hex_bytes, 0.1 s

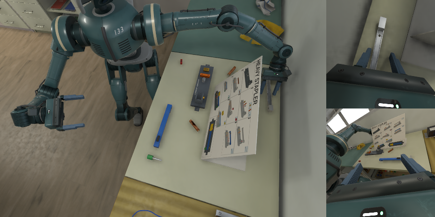R -396 589 327, 96 20 18, 14 15 -98, 110. L 451 826 509, -11 86 -50, -98 0 21, 52. Base. Camera 851, -10 88 47, 99 11 0

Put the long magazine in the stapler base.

8008008008008008000007F87FF80E800800800861800800800
